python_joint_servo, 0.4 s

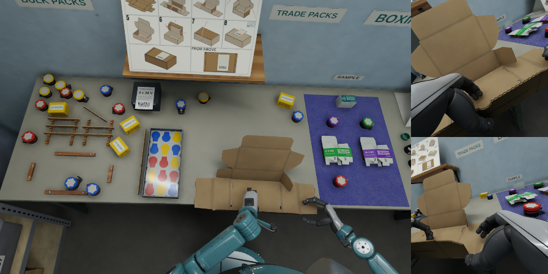R joints -22 46 -17 110 100 -9 -3, 341 -202 36, 17 83 -54, 98 -20 1, 50, tips 15 14 124, 21 79 125, 4 79 125. L joints 8 12 -49 113 -9 -73 59, 359 1 22, -3 -28 -96, -100 -1 3, 55, tips 15 -12 124, 21 -81 125, 4 -82 125. Torso joints 359. Base. Camera 178 244 1095, 40 -4 -92, 2 -100 5
right.servo_j([-0.386, 0.804, -0.291, 1.913, 1.742, -0.155, -0.054])
right.gripper.move(0.050)
right.move_thumb(0.015, 0.014, 0.124)
right.move_index(0.021, 0.079, 0.125)
right.move_middle(0.004, 0.079, 0.125)
left.servo_j([0.148, 0.216, -0.857, 1.970, -0.157, -1.272, 1.032])
left.gripper.move(0.055)
left.move_thumb(0.015, -0.012, 0.124)
left.move_index(0.021, -0.081, 0.125)
left.move_middle(0.004, -0.082, 0.125)
torso.move(0.359)
base.move(0.000, 0.000, 0.000)

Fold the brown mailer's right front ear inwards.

right.servo_j([-0.074, 0.963, -0.754, 1.897, 1.993, 0.177, -0.130])
right.move_index(0.021, 0.079, 0.126)
right.move_middle(0.004, 0.080, 0.125)
left.servo_j([0.147, 0.216, -0.853, 1.942, -0.126, -1.266, 1.030])
left.gripper.move(0.057)
left.move_thumb(0.015, -0.012, 0.125)
left.move_index(0.021, -0.082, 0.125)
left.move_middle(0.003, -0.087, 0.128)
